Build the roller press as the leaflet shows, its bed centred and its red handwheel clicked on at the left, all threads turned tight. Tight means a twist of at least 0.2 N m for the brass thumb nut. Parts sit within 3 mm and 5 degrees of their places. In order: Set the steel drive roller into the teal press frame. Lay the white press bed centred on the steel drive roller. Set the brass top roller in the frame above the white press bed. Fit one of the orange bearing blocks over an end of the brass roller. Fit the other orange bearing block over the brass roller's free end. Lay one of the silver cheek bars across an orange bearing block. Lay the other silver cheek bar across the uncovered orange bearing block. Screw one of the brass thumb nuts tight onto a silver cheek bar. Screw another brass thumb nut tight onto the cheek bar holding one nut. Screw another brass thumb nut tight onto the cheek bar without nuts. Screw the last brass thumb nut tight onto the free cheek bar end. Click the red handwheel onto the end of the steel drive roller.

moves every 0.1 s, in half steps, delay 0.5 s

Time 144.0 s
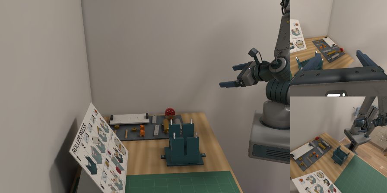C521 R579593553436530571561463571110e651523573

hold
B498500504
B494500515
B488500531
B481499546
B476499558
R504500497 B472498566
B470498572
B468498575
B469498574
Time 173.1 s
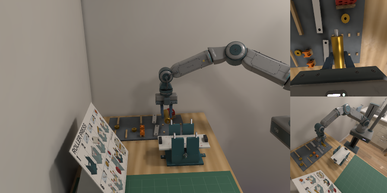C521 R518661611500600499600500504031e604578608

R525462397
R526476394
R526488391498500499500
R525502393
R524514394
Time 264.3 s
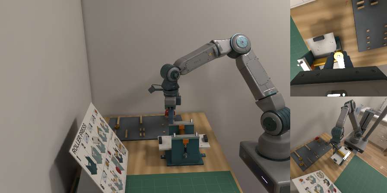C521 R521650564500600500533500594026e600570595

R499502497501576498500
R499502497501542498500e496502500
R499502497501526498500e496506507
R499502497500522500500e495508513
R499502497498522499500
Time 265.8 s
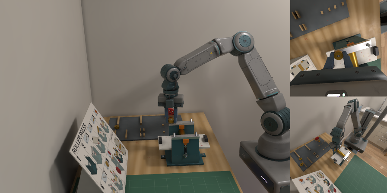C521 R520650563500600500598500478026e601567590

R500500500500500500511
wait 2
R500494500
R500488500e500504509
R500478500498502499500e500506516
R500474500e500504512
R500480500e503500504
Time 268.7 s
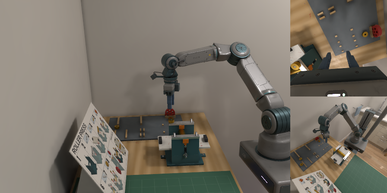C521 R523649607501600500508500600046e609591627

R505552583500412500500
R505544566500432500500
R503530545502454501500
R501514523502476501500
hold
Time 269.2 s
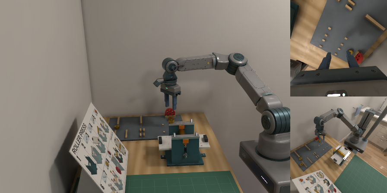C521 R524658624500600500431500572046e611604637

R500500500
R501500498500500500500
R500500500
hold
hold
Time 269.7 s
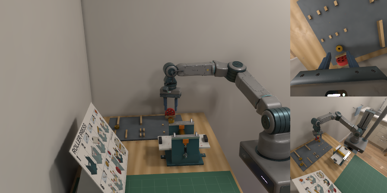C521 R525668640500600500403500526046e613616642

R500508500
R500518500
R497534501499502502500
R497544501
R499548502
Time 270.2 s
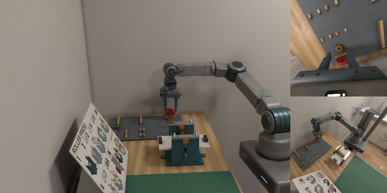C521 R525668639500600500403500526046e613616642

R500544500e500528509
R498534499500502500500
R498526499
R500514500500500500500
hold
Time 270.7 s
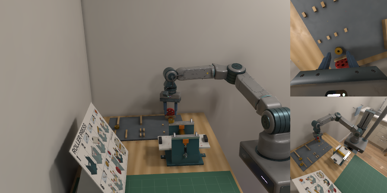C521 R524677640500600500404500527046e613620644

hold
R501500498500500500469
hold
hold
hold
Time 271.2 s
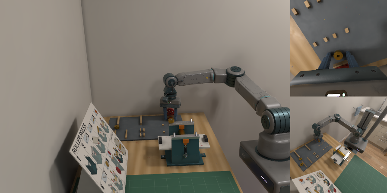C521 R524683640500600500404500527046e613623645

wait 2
R500484500
R500468500500498500500
R500442496500486500500
R502422492500472500500
R504406480500460500500
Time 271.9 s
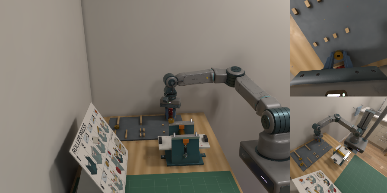C521 R524683640500600500404500527026e613623645

R508404468500450500500e501466487
R512410449500442500500e500470488
R514420437500438500500
R516430425500432500500e504454480
R518442417500426500500e503456479
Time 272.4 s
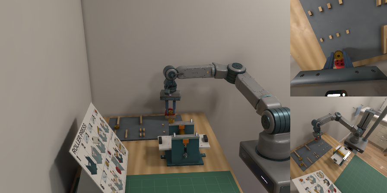C521 R524670638500600500401500514026e613618643

R520452410500420500500e502462480
R521460407498418499500e500462479
R522470402498418499500e494474483
R523476401500420500500e489478483
R521484400500424500500e488476480
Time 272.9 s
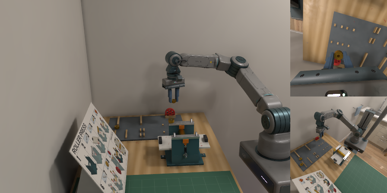C521 R528648623499600500409499458026e614608639

R522488398500428500500e478484481
R522496398500434500500
R523502401498440499500
R520510406498450499500
R519514415500458500500
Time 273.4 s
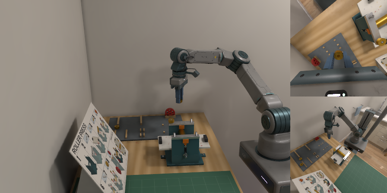C521 R534639594500600500468500405026e613598633

R514514437500470500500
R508512461498480499500
R503506481
hold
hold
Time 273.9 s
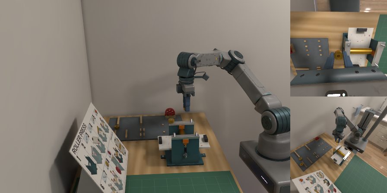C521 R539640571500600500516500401026e605598630

hold
hold
R504504502
R505508503502500501500
R507508504
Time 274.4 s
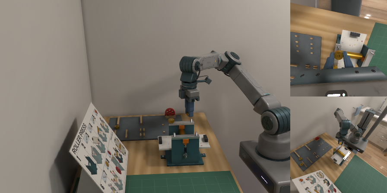C521 R541642563501600499529499404026e600599628

R508506502
R508508502
R505510503
R504510502
R502510501
R500510500
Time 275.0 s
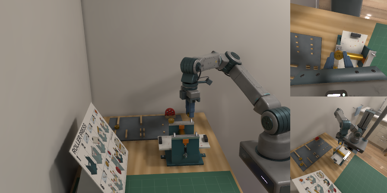C521 R542643564500600500529500404026e601599629

R498512499
R500512500
R500512500
R500512500
R499510502
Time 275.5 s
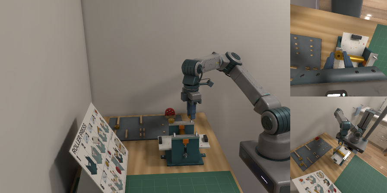C521 R543645564500600500528500404026e602600630

R500500500
hold
hold
hold
hold
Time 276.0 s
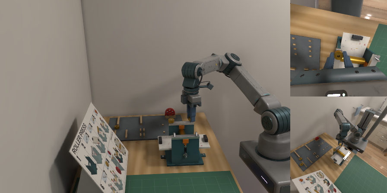C521 R543648564500600500529500404026e601601630

hold
R499500502500546500500
R500500500503590499500
R500500500503608499500
R500500500502610501500
R500500500502610501500
R500500500502610501500
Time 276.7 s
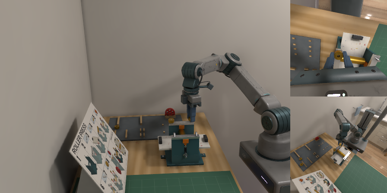C521 R543648564500600500529500404026e601601630

R501500498503608499500
R499502497503608499500
R499502497502610501500
R499502497502610501500e530442432
R499502497502608501500
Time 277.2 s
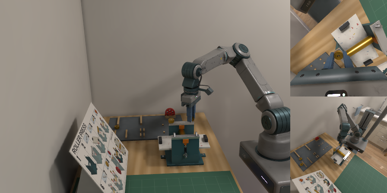C521 R543648564500600500441500419026e610586623

R499502497502604501500e519460440
R499502497502580501500e507482470
R497502496500552500500
R497502496500538500500e499498497
R497502496502536501500e498502504
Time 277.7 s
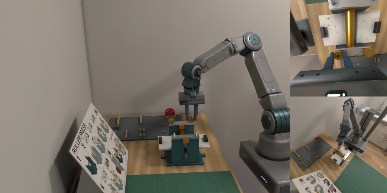C521 R543648564500600500400500507026e618571608

R497502496500536500500
R497502496500540500500e500500500
R497502496501564503500e500502504
R496502498501590503500e500500504
R496502498502606501500e498498499
